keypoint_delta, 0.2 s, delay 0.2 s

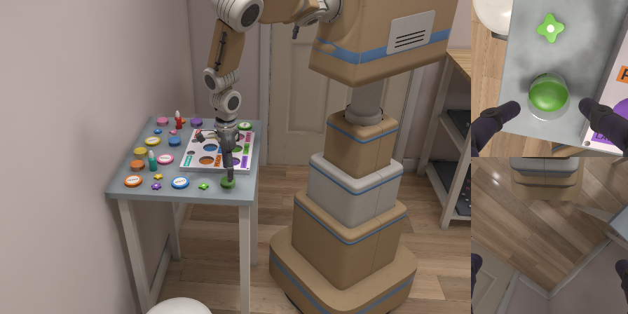R 268 463 1553, 0 100 0, -85 0 -53, 126, tips 0 -74 146, 0 74 147. L -37 724 1040, 0 100 0, -18 0 98, 57, tips 0 37 146, 0 -37 147. Base. Camera 1559, -1 54 84, 100 2 0

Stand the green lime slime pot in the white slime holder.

R500500500500500500500500500 L499523500500500503503500495i500500500 B500500500
